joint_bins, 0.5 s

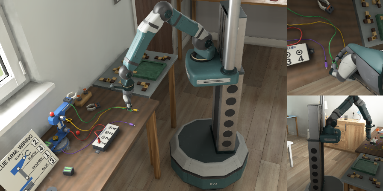R joints -30 39 104 37 109, 492 279 805, -11 59 -80, 15 -78 -60, 2, tips 18 35 106, 18 58 108, 7 45 63. Torso joints 579. Base. Camera 294 1569 1896, 7 -79 -61, -100 -1 -9

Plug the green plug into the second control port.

122 128 143 51 97 0 128 133 125 129 123 124 128 128 128 128 128 128 128
